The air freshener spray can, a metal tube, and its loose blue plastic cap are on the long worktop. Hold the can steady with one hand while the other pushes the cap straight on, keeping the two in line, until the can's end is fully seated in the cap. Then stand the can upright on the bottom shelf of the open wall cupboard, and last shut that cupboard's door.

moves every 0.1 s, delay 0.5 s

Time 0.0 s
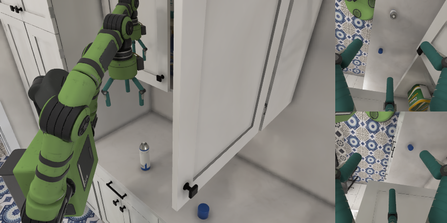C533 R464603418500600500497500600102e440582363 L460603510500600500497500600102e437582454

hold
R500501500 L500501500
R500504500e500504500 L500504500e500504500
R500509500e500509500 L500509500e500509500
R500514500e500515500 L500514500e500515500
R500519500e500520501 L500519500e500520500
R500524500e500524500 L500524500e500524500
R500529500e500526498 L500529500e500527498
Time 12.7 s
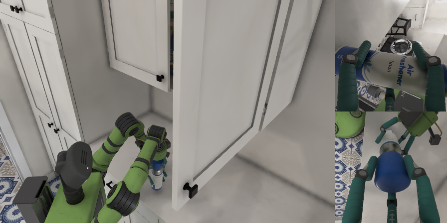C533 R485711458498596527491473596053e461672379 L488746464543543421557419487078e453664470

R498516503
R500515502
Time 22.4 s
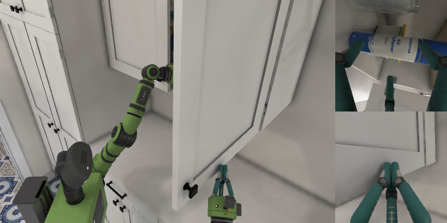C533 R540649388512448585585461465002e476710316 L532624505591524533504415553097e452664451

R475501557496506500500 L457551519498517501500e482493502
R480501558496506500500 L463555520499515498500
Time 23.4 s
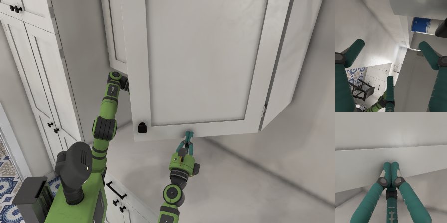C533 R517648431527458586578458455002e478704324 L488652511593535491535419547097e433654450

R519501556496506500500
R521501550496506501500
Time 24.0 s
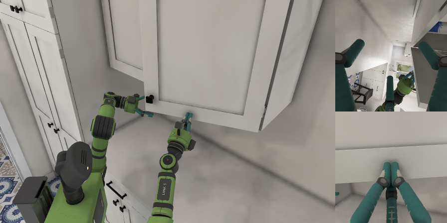C533 R520648465538464585573455449002e482695351 L480674515597521490523415547097e432654451

R515500518499503500500
R512500514
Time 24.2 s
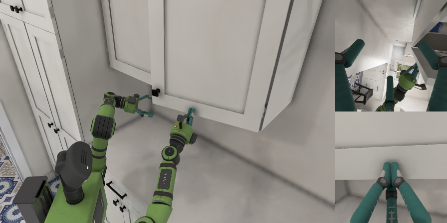C533 R524648474541467585571454448002e481693361 L480674515597521490524415547097e432654451

R506501507499502500500
R498502498
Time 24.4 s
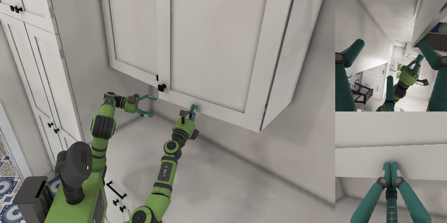C533 R527648480543468584570453447002e478691369 L480674515597522490524415547097e432654451

R489505487500501500518
R480510477500500500500
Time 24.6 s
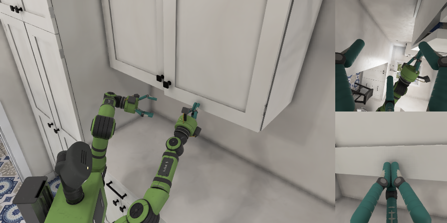C533 R530648484544469584569452446002e476690375 L480674515597522490524415547097e432654451

R475515471500500500540
R473518470500500500533e517514455
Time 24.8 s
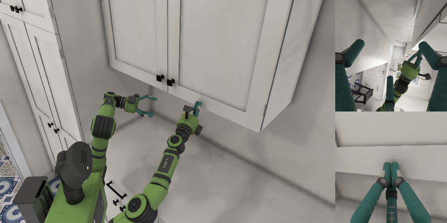C533 R532648486545469584568452445002e474689380 L480674515597522490524415547097e432654451

R476517474500500500521
R481514480
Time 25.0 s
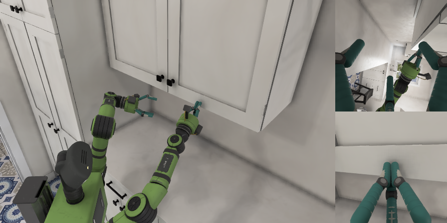C533 R531649486546470583568452445002e474689380 L480674515597522490524415547097e432654451

R488509487
R493506494
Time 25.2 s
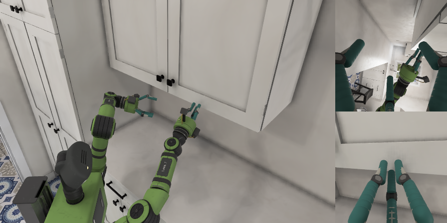C533 R528651482546470583568452445028e476690375 L480674515597522490524415547097e432654452

R497502498
hold
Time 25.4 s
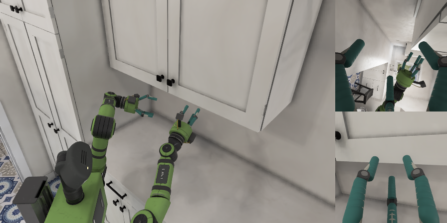C533 R523654477547470583568452444052e479692366 L480674515597522490524415547097e432654452

hold
hold
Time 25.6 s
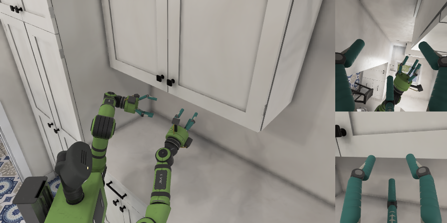C533 R520656473547470583568452444061e481694361 L480674515597522490524415547097e432654452

hold
hold
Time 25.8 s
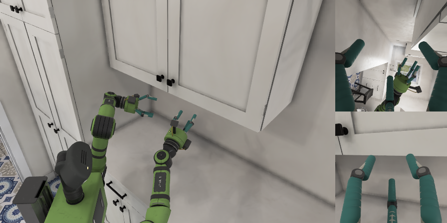C533 R519657472547470583568452444061e482695359 L480674515597522490524415547097e432654452

hold
hold
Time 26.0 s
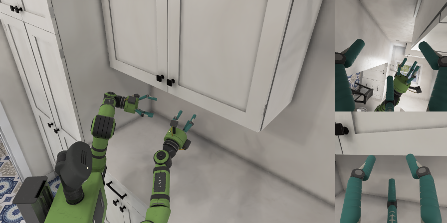C533 R519657472546470583568452445061e482695359 L480674515597522490524415547097e432654452

hold
hold
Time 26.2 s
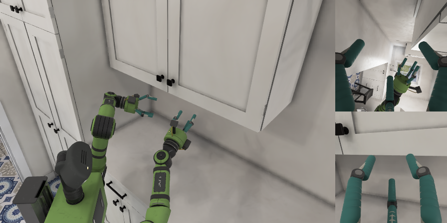C533 R519657472546470583568452445061e482695359 L480674515597522490524415547097e432654452

hold
hold
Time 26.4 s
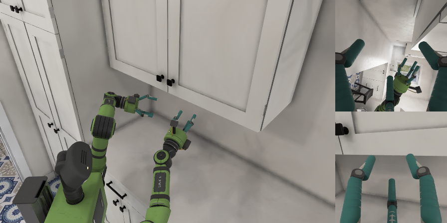C533 R519657472546470583568452445061e482695359 L480674515597522490524415547097e432654452

hold
hold
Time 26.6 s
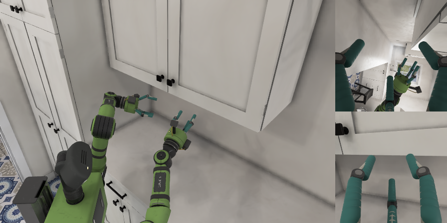C533 R519657472546470583568452445061e482695359 L480674515597522490524415547097e432654452

done
